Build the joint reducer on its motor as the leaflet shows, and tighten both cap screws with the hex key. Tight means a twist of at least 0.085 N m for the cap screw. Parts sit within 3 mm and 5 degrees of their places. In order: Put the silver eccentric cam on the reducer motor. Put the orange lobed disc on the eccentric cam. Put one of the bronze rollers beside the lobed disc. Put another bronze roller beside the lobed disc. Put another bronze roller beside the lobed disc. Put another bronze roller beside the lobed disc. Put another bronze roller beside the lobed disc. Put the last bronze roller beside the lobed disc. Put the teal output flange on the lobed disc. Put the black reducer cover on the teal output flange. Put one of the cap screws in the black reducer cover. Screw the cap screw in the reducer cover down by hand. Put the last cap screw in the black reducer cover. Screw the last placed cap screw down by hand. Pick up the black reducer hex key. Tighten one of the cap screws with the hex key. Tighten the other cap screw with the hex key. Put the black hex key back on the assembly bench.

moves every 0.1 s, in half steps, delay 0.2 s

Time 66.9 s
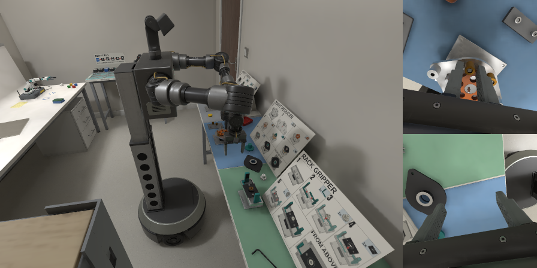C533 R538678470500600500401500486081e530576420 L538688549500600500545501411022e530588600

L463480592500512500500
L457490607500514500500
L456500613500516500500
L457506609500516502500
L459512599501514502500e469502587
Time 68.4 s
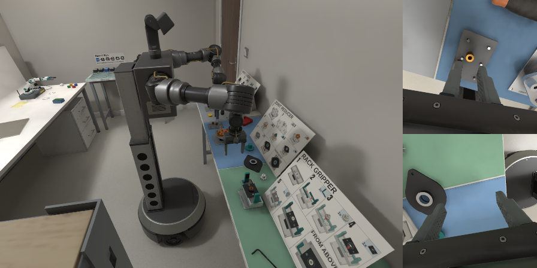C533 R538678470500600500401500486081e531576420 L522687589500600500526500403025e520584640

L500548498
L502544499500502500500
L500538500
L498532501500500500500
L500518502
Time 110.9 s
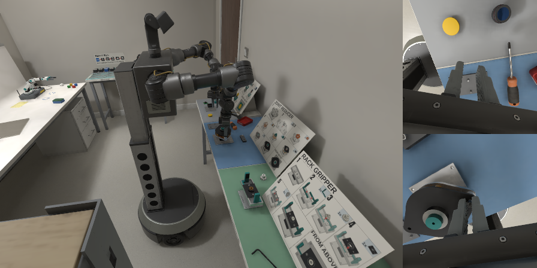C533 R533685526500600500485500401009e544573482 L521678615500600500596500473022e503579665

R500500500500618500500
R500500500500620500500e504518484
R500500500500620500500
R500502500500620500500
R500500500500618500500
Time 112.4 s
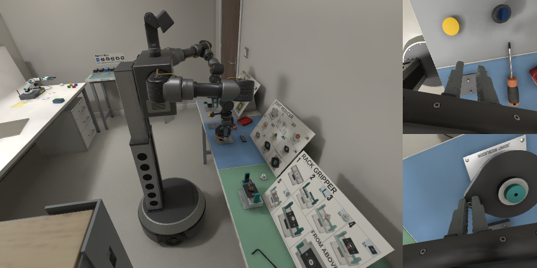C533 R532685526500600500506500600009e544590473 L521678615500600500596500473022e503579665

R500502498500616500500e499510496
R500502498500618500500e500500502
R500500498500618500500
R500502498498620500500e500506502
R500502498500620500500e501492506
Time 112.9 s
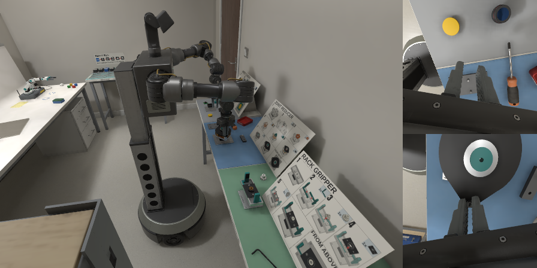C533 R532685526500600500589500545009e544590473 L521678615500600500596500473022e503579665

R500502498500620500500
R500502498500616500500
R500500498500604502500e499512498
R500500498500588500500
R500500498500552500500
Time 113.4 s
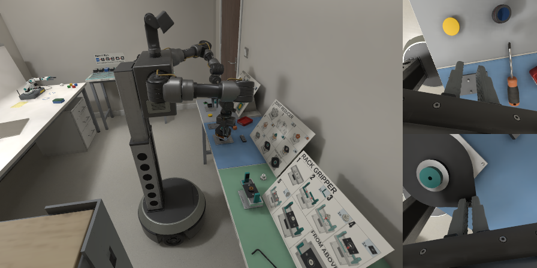C533 R533685526500600500584500446009e544591473 L521678615500600500596500473022e503579665

R500500498500520500500
hold
hold
R500500498500500500510
R500500498500498500507
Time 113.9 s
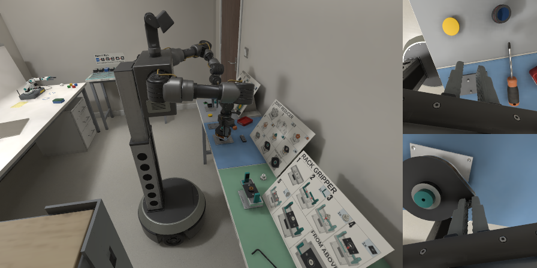C533 R533685526500600500554500416009e544592472 L521678615500600500596500473022e503579665

R500500498500498500500
hold
R498500501500494500500
R498500501500468500500
R500500500500436500500
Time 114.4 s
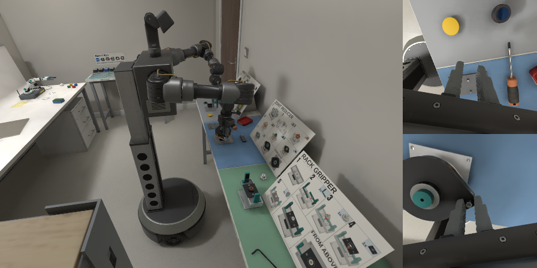C533 R533685526500600500555500416016e544592472 L521678615500600500596500473022e503579665

R500500500500406500500
R500500500500390500500e502478511
R498500500500384500500
R500498500500380500500
R500498500500380500500
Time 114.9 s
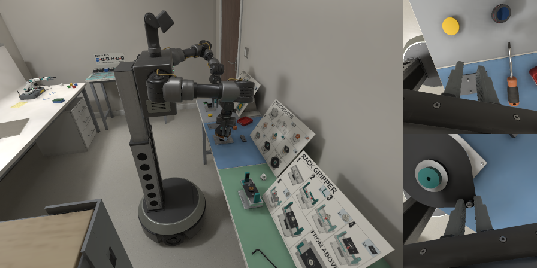C533 R533685526500600500592500462016e545590473 L521678615500600500596500473022e503579665

R500500498500382500500e501476513 Le500500502
R500500500500382500500
R500500500500382500500
R500500500500380500500e499478514
R500500500500380500500
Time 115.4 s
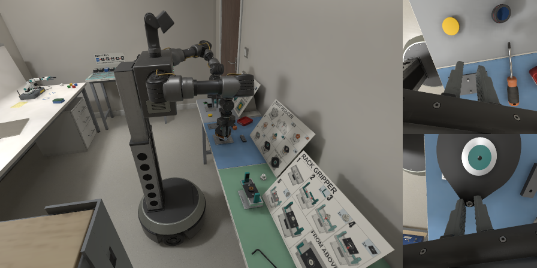C533 R533685526500600500580500561016e545584476 L521678615500600500596500473022e503579665

R500500500500380500500
R498500500500380500500
R498498500500380500500e499472514
R500498498500380500500
R502498500500382500500e499488506
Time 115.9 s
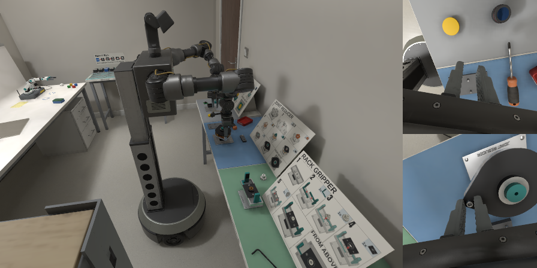C533 R533685526500600500487500599016e544579479 L521678615500600500596500473022e503579665

R498502500500384500500
R500500500500382500500
R502498500500380500500e501502494
R500500500500380500500
R499500498500382502500e501502496
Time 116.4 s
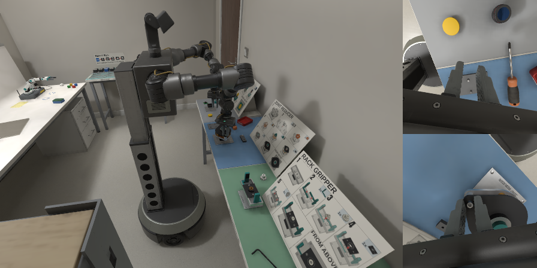C533 R532685526500600500408501538016e544575482 L521678615500600500596500473022e503579665

R500500500500382500500e500502498
R500500500500382500500
R500500500500380500500e500502498
R500498500500384500500e500500498
R500500500500396500500
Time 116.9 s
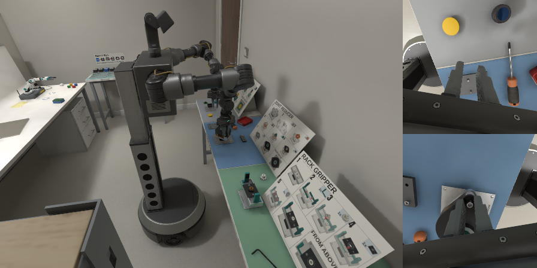C533 R532685526500600500421500439016e544576481 L521678615500600500596500473022e503579665

R500500500500414500492
R500500500500448500500
R500500500500480500500
hold
R499500498500504500500
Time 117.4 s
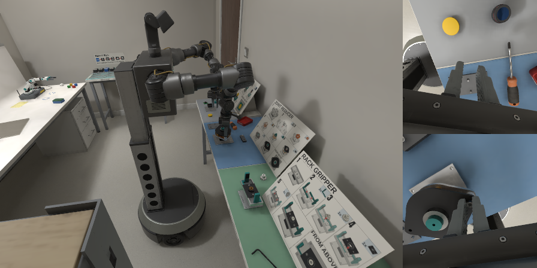C533 R533685526500600500490500401009e544574482 L521678615500600500596500473022e503579665

R499500498500532500500
R499500498500566502500
R498500500500594502500
R498500500500610500500
R498500500500616500500
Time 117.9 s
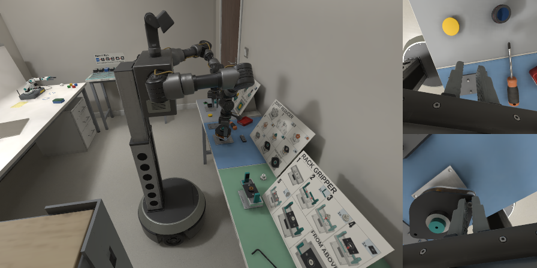C533 R533685526500600500470500405009e544576481 L521678615500600500596500473022e503579665

R500500500500618500500
R500500500500620500500e503518488
R500500500500620500500
R500500500500618500500
R500500500500620500500
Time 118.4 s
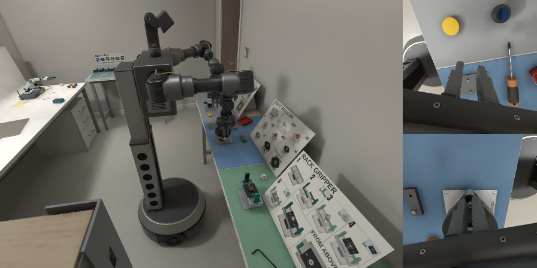C533 R532685526500600500401500485009e545582477 L521678615500600500596500473022e503579665

R500500500500620500500
R500500500500620500500e499518494
R500500500500618498500
R500500500500618498500
R502500499500618500500
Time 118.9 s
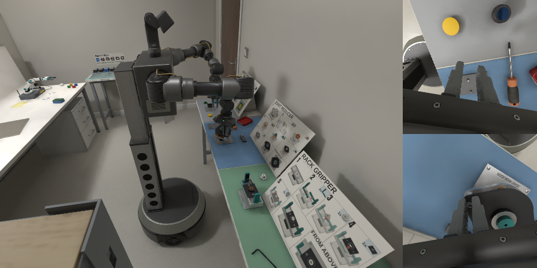C533 R532685526500600500430500572009e545587474 L521678615500600500596500473022e503579665

R502500499500618500500e500502500
R502500499500618500500e501490506
R502500499500618500500
R500500498500620500500e499510496
R500500498498618500500e501496506
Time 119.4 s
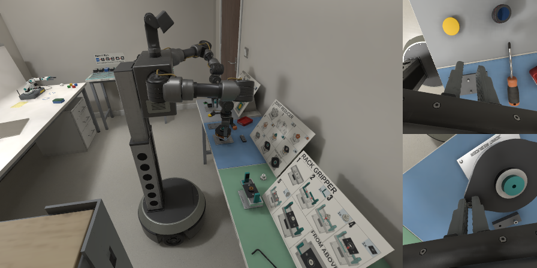C533 R532685526500600500526500596009e545589473 L521678615500600500596500473022e503579665

R500500498498618500500
R500500498500620500500e500502502
R500500498500618500500e500494500
R500500498500620500500e500496500
R500500498500618500500
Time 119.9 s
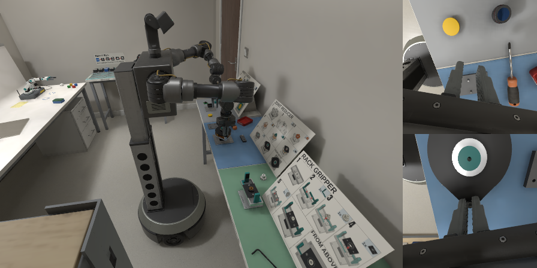C533 R532685527500600500597500525009e544591473 L521678615500600500596500473022e503580665

R500500498500618500500e500500500
R500500498500606500500e501488504
R500500498500586500500
R499500498500550500500
R499500498500520500500
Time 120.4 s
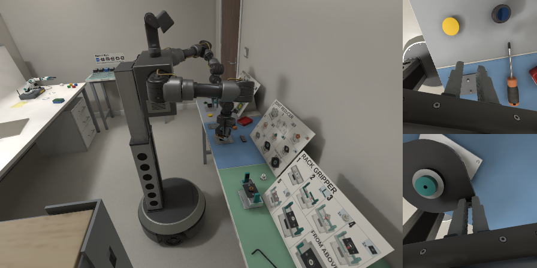C533 R533685526500600500572500431009e544590473 L521678615500600500596500473022e503579665

hold
hold
R499500498500498500507
hold
hold
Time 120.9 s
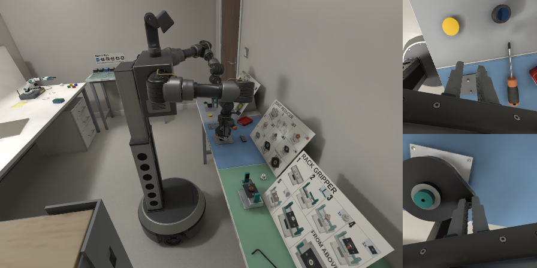C533 R533685526500600500554500416009e544591473 L521678615500600500596500473022e503579665

hold
R500500500500494500500
R500500502500466500500
R500500502498434501500
R500500500498408500500e501480513
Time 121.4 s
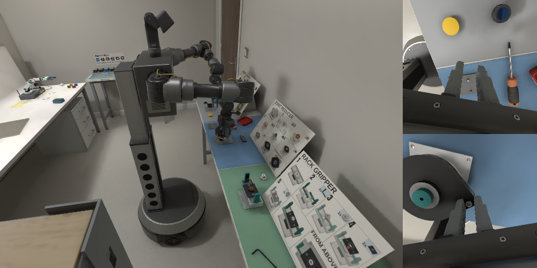C533 R532685526500600500558500418016e544591473 L521678615500600500596500473022e503579665

R500500498500392500500
R500498500500384500500
R498498500500382500500e500476510 Le500500498
R500500500500380500500
R500500500500382500500
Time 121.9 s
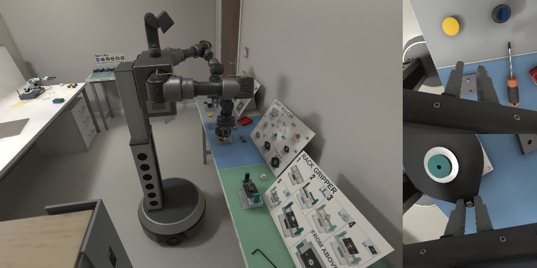C533 R532685526500600500600500492016e545587475 L521678615500600500596500473022e503579665

R500500500500380500500e499478514
R500498500500380500500
R500500498500382500500
R500500500500382500500e499476512
R500498500500382500500
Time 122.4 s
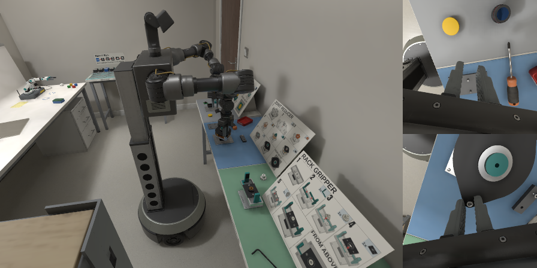C533 R533685526500600500556500583016e544581478 L521678615500600500596500473022e503579665

R500500500500382500500
R498500500500382500500e499494504
R500498500500382500500
R498500500500380500500e500498502
R500500500500380500500e501502494
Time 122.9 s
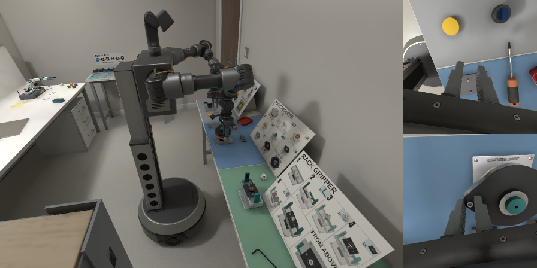C533 R532685526500600500457500590016e544576481 L521678615500600500596500473022e503579664

R500500500500382500500
R500500500500382500500e501500496
R500498500500382500500e501500496
R500500498500382500500
R500500500500382500500e500504498
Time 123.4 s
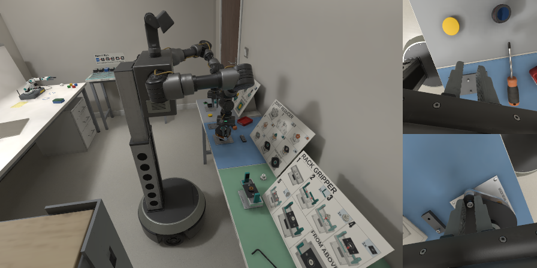C533 R532685526500600500400500507016e544576481 L521678615500600500596500473022e503579665

R500500500500382500500
R500500500500382500500
R500500500500384500500
R500500500500394500500
R500500500500412500492
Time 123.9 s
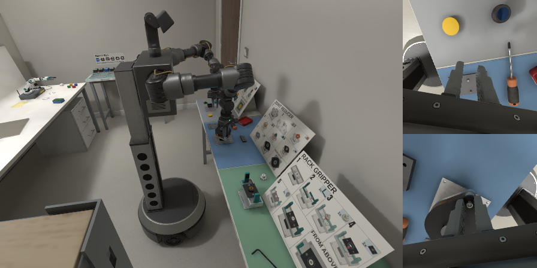C533 R533685526500600500443500418016e544575481 L521678615500600500596500473022e503579665

R498498500500448500500
hold
hold
R499498498500506500500
R499498498500532500500
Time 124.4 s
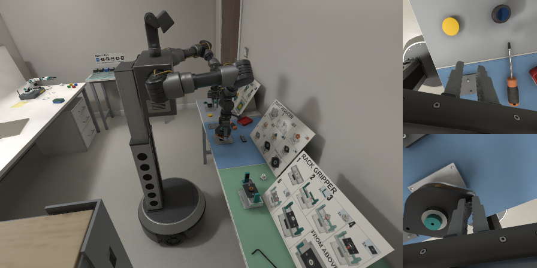C533 R533685526500600500492500400009e543572483 L521678615500600500596500473022e503579665

R499498498500566500500
R500500498500594502500
R500500498500612502500
R500500498500618500500
R500500498498618500500e503516488
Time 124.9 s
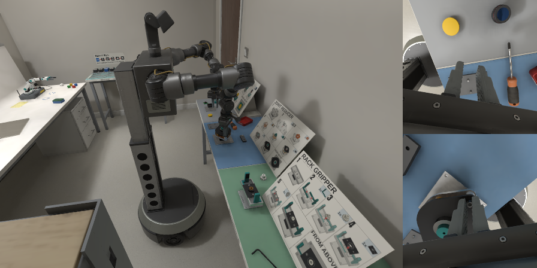C533 R532685526500600500445500416009e544575481 L521678615500600500596500473022e503579665

R500500498498618500500
R500500498500620500500
R500500498500620498500
R500500498500618500500
R500500498500618500500e500520490
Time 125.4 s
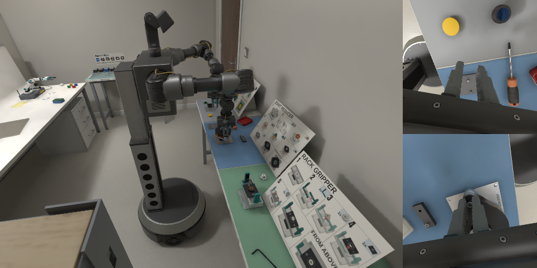C533 R532685526500600500400500506009e545580478 L521678615500600500596500473022e503579665

R500500498500618500500
R500500498498620500500
R500500498498618500500
R500500498500620500500e499516494
R500500498500618500500
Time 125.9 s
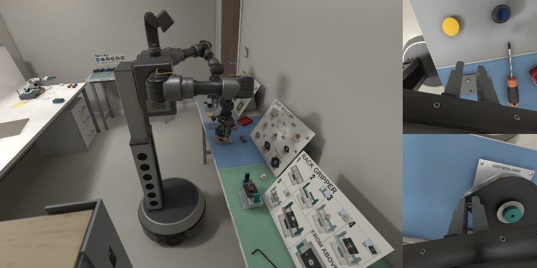C533 R532685526500600500455500589009e545586475 L521678615500600500596500473022e503579665

R500500498500618500500
R500500498498620500500e500506502
R500500498498620500500e501492506
R500500498498620500500
R500500498500618500500e499508496
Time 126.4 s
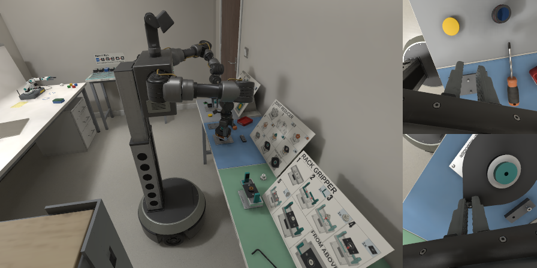C533 R532685526500600500555500584009e544591473 L521678615500600500596500473022e503579665

R500500498500618500500e500496500
R500500498500618500500
R500500498498618500500e501500504
R500500498498618500500e501492502
R500500498500618500500e501490504
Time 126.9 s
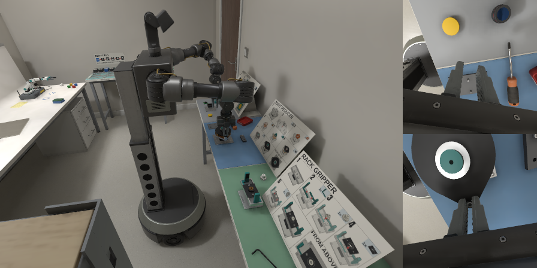C533 R532685527500600500600500494009e544591473 L521678615500600500596500473022e503579664

R500500498500604500500
R499500498500588500500
R499500498500552500500
R499500498500520500500
hold
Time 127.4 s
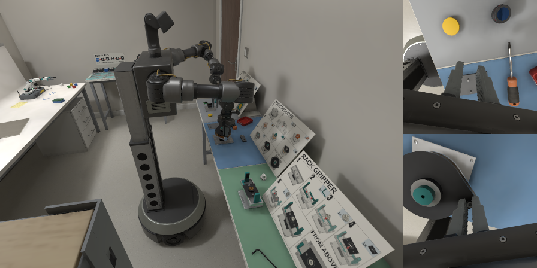C533 R533685526500600500558500418009e544591473 L521678615500600500596500473022e503579665

hold
R499500498500498500507
hold
hold
hold
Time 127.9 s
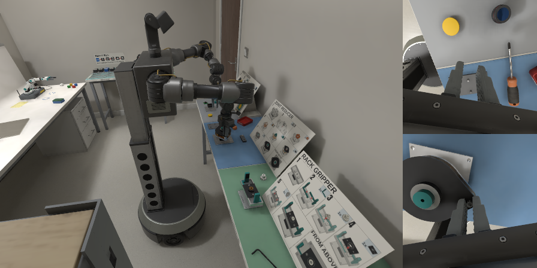C533 R532685526500600500554500416016e544592472 L521678615500600500596500473022e503579665

R500500502500494500500
R500500500500468500500
R500498500500434500500
R500498500500406500500
R500500500500390500500e501474513
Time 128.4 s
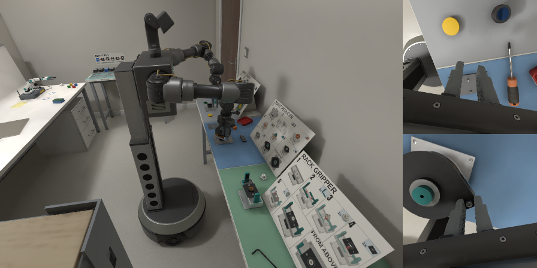C533 R532685526500600500566500425016e544592472 L521678615500600500596500473022e503579665

R500500500500384500500
R500498500500382500500
R498500500500382500500
R500500500500380500500
R500500500500382500500e500474516
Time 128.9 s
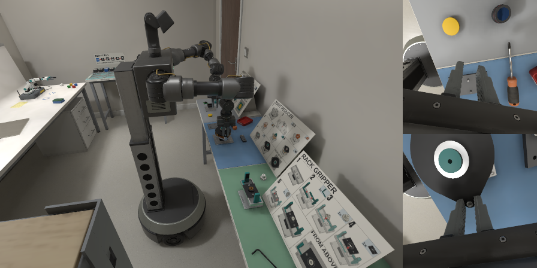C533 R532685526500600500597500524016e545586475 L521678615500600500596500473022e503579665

R500500500500382500500
R500498500500382500500
R498500500500382500500
R500500500500382500500e498474516
R500500500500382500500
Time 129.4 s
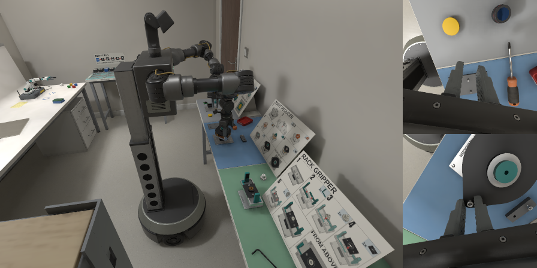C533 R532685526500600500538500593016e545581478 L521678615500600500596500473022e503579665

R500498500500382500500
R498498500500382500500e499492506
R500500500500380500500
R500500498502380500500e500494500
R500500500502380500500e501502494
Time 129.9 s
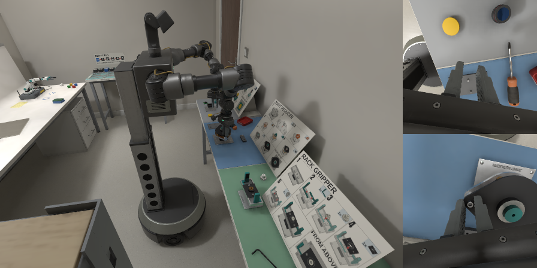C533 R532685526500600499431500572016e544576481 L521678615500600500596500473022e503579665

R500500500500382500500e501504494
R500502500500382500500
R500498500500380500500e500500498
R500498500500382500500
R500500500500382500500e500504498
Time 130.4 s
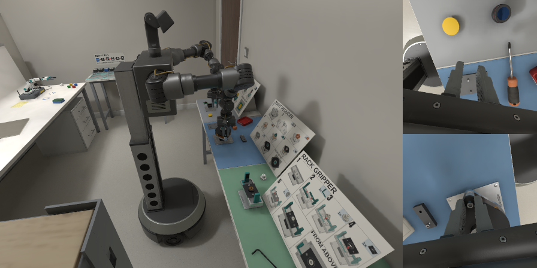C533 R533685526500600500401500486016e544576481 L521678615500600500596500473022e503579665

R500500498500380500500e500502498
R500500500500384500500
R500500500500396500500
R498500500500412500492
R500498500500448500500
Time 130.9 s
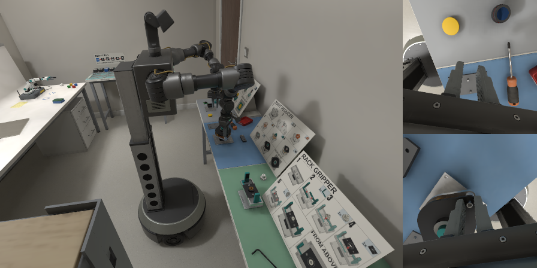C533 R533685526500600500461500408016e544575481 L521678615500600500596500473022e503579665

R500500500500480500500
hold
R499500498500506500500
R499500498500534500500
R499500498500566500500
